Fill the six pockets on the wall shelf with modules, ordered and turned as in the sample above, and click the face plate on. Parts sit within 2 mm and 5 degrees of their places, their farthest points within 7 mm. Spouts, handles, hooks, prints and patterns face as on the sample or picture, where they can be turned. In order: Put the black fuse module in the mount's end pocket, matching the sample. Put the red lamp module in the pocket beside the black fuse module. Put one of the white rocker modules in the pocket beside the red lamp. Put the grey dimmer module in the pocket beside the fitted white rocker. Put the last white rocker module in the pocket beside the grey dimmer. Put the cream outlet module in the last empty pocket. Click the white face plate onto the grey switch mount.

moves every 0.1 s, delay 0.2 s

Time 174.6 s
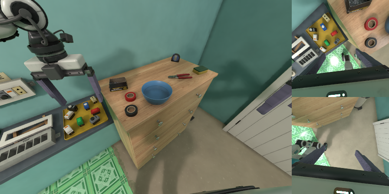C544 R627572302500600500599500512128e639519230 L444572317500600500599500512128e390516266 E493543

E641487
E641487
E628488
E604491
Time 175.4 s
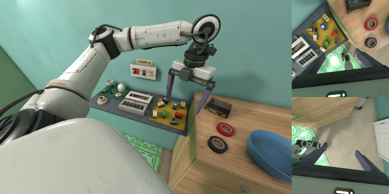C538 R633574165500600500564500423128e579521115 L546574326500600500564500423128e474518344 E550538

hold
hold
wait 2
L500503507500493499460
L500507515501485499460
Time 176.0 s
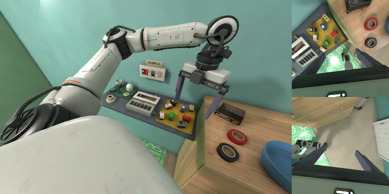C538 R630574158500600500560500420128e573521111 L551574324500600500560500420128e480518345 E553538

L500511523501475498460
L500514528501467497500
L500515531501460495460
L501515531500456494460e486504503
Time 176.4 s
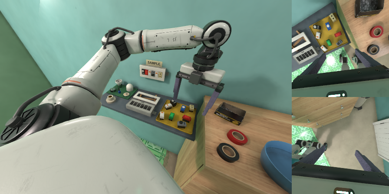C538 R630574158500600500560500420128e573521111 L551576330502600501576499435113e478520346 E553538

L501514530499454494500
L501513529499454494500
L501513527498454494500
L501513527498454493500
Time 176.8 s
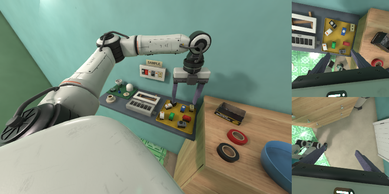C538 R630574158500600500560500420128e573521111 L552583343508600504600492494088e472522348 E553538

L500513527497455493500
L500513527496455492500
L501513527495454492500e492504501
L501513528495454492500
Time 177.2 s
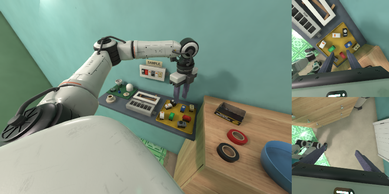C538 R630574158500600500560500420128e573521111 L552589355513599507579485559051e468526349 E553538

L501513528494455491500
L501516528494456491500
L500519528493457491500
L501522525493461491500
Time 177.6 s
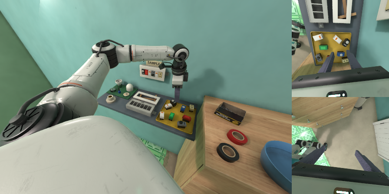C538 R630574158500600500560500420128e573521111 L552595367519598511521485597051e465529349 E553538

L501521518495469492500
L500518511496478495500
L500513505498488497500e499501500
L500508501499494498500
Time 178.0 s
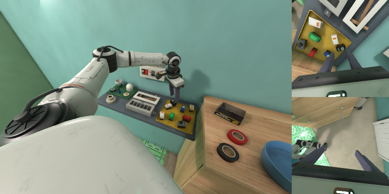C538 R630574158500600500560500420128e573521111 L553604378525596513463496593051e463533350 E553538

L500504499
L500502500
hold
hold
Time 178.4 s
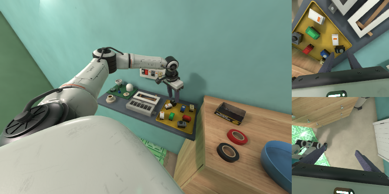C538 R630574158500600500560500420128e573521111 L552608379526596514452500588051e463534350 E553538

L500500500
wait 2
L500508500
L501515499
L501514499
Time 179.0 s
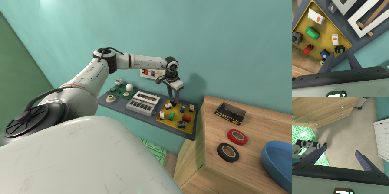C538 R630574158500600500560500420128e573521111 L553608379526595514452500588051e463534350 E553538

L500509500500500500460
L500505500500500500460
L500502500500500500460
L500500500500500500460
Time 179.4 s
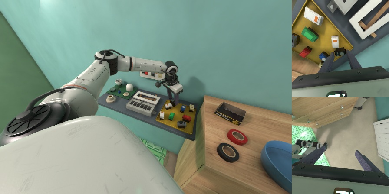C538 R630574158500600500560500420128e573521111 L553614379526596514452500588051e464536350 E553538

L500500500500500500490
L500500500500500500490
L500498500500500500490
L500488500
L499476500
L495467500500502500500
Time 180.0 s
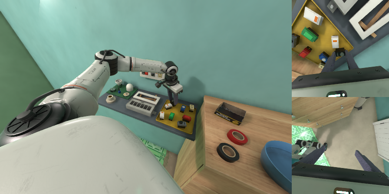C538 R630574158500600500560500420128e573521111 L553613379526596514452500588039e464536350 E553538

L487464499500505500500
L469473499500511500500
L451485499500516500500
L441495499499521499500
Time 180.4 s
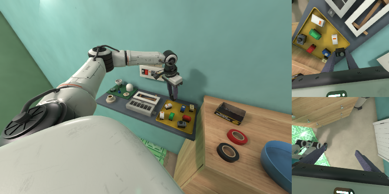C538 R630574158500600500560500420128e573521111 L548599379527595513457500590039e459532350 E553538

L438498498500523499500
L438500498500525498500
L439500498501526498500
L438501498501525497500
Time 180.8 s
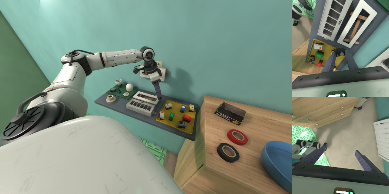C538 R630574158500600500560500420128e573521111 L523596378532595505487499599039e436536345 E553538

L438501498501524497500
L439502498501522497500
L444504499502519496500e474513476
L459511499502514497500e482512482
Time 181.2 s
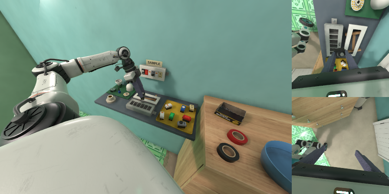C538 R630574158500600500560500420128e573521111 L496597377536593494524497597039e416542334 E553538

L475517500501509499500
L488516500
L496511500500501500500
L500506500
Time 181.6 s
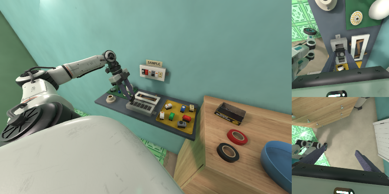C538 R630574158500600500560500420128e573521111 L480602377538592489541494591039e408546326 E553538

hold
hold
L500500500
hold
hold
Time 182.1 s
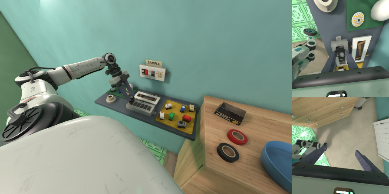C538 R630574158500600500560500420128e573521111 L479604377539592489541494591039e407546325 E553538

hold
L500501501
L501503502
L501505502500501499500
L500506501
L500505501
L500504500
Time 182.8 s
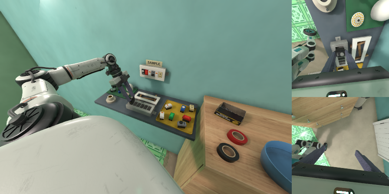C538 R630574158500600500560500420128e573521111 L480605377539591488542494591039e407546326 E553538

L498503499
L497502499499500501500
L499502500499500504500
L501503500500500507500
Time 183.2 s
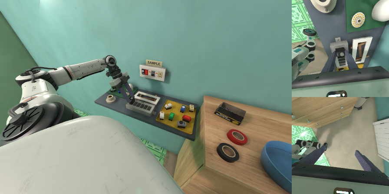C538 R630574158500600500560500420128e573521111 L479607377539591488542494590039e407546326 E553538

L502504500500500508500
L502505500499500507500
L501506501499500505500
L501506500
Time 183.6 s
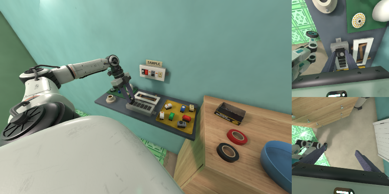C538 R630574158500600500560500420128e573521111 L480608378532594488542498591039e410545329 E553538

L500507500
L500508500
L500508500
L500508500
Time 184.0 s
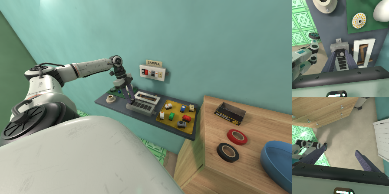C538 R630574158500600500560500420128e573521111 L480610378528595487542500591039e412544330 E553538

L500508500
L500508500
L500509500
L500512500
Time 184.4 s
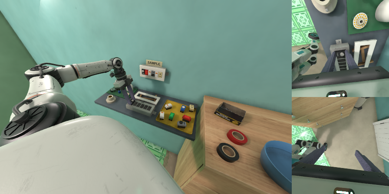C538 R630574158500600500560500420128e573521111 L480612378528595487542500591039e412544331 E553538

L500514500
L500517500
L500502501
hold
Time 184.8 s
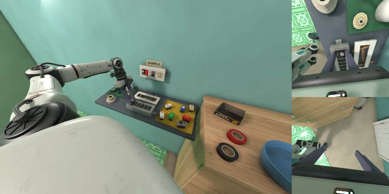C538 R630574158500600500560500420128e573521112 L480613378528595487542500591039e412544331 E553538

hold
hold
hold
hold
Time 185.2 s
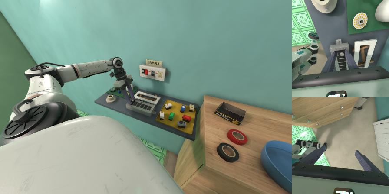C538 R630574158500600500560500420128e573521111 L480612378528595487542500591039e412544331 E553538

L500500500
L500499500500500500510
hold
hold
hold
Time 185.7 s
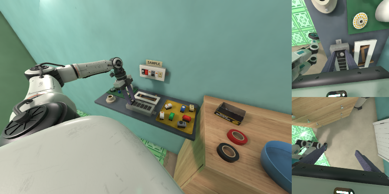C538 R630574158500600500560500420128e573521111 L480612377528595487542500591039e412544330 E553538

L500498500
L500489500
L503479499500498501500
L516477494499493502500
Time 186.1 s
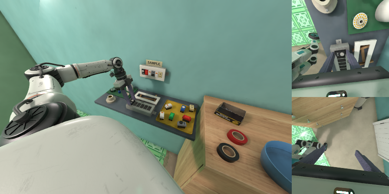C538 R630574158500600500560500420128e573521111 L480612377528595487542500591049e412544330 E553538

L531481488498488504503
L545489483497482506500
L553496479496477507500
L555500478496473508500
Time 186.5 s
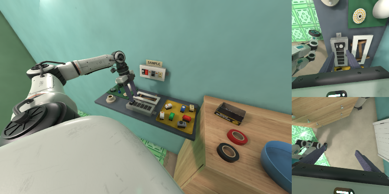C538 R630574158500600500560500420128e573521111 L487603375526596488533503594049e414542332 E553538

L555500478496471508500
L555500478497470508500e546486521
L555500478498468508500
L556500479499468507500
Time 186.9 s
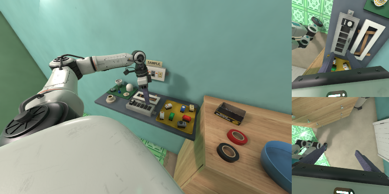C538 R630574158500600500560500420128e573521111 L511602365518598491495510599052e429539342 E553538

L555501478499468507500
L555500478500469506500
L555500478501471505500
L553502479501474505500
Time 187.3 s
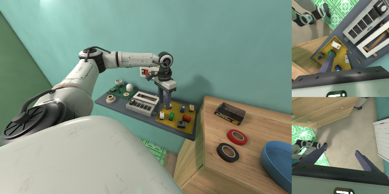C538 R630574158500600500560500420128e573521111 L535602356509600495449508585052e455533349 E553538

L549504480501478504500
L538509485501483502500
L526512490501489501500e530499491
L513512495501494500500e515500495
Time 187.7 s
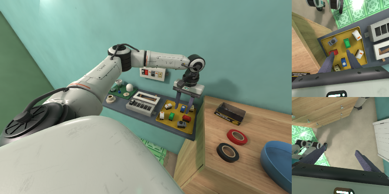C538 R630574158500600500560500420128e573521111 L558603347501600499419502559052e482531348 E553538

L505508498
L500505500500499500500
hold
L500501500
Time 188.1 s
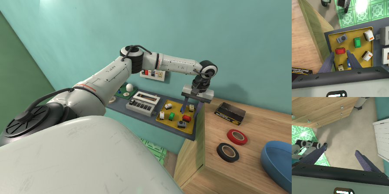C538 R630574158500600500560500420128e573521111 L565608344500600500413500550052e491531345 E553538

hold
hold
hold
L500508500
L500515500500499499500
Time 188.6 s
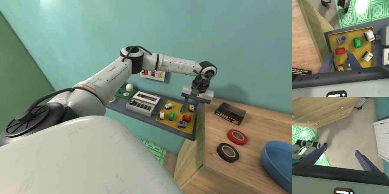C538 R630574158500600500560500420128e573521111 L565608344500600500413500549052e491531345 E553538

L500515500
L499510500500500500460
L500505500500500500460
L500502500500500500460
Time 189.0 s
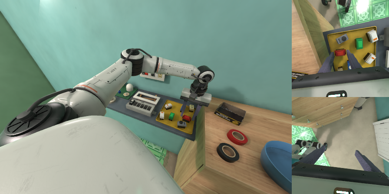C538 R630574158500600500560500420128e573521111 L565614344500600500413501548052e491533345 E553538

L500500500
hold
L500500500500500500490
L500498500500500500490
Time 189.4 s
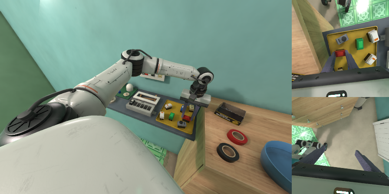C538 R630574158500600500560500420128e573521111 L565615344500600500413500549039e491534345 E553538

L500488500500500500490
L499476500
L496467502500497500500
L488464505500492499500
L471473511500484499500
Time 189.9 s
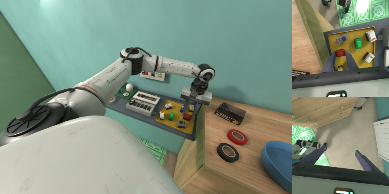C538 R630574158500600500560500420128e573521111 L565609344500600500413500549039e490532345 E553538

L454485517500477499500
L445494522499471498500
L443498523499466498500
L443501522498464498500
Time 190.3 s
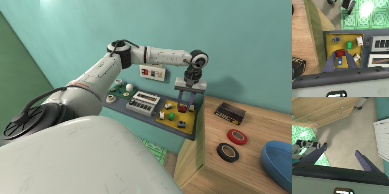C538 R630574158500600500560500420128e573521111 L553598348502600501404502528039e476527348 E553538

L443501521498463498500
L443500521498463498500
L444500522497463498500
L444500522497464498500
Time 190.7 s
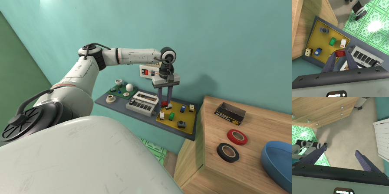C538 R630574158500600500560500420128e573521111 L528597358507600501404507474039e449531348 E553538

L443500522497465498500
L444502522497469498500
L448505520497474499500
L463512515498481499500
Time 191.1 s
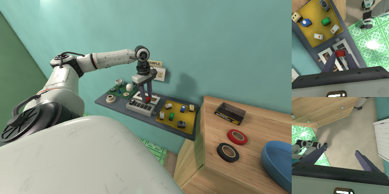C538 R630574158500600500560500420128e573521111 L503597368511599501432508427039e426538340 E553538

L479518509499488500500
L490517504
L497511501500499500500
L500505500
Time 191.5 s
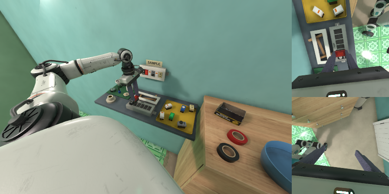C538 R630574158500600500560500420128e573521111 L486602374512599501457506410039e415543333 E553538

L501502500
L501501500
hold
hold
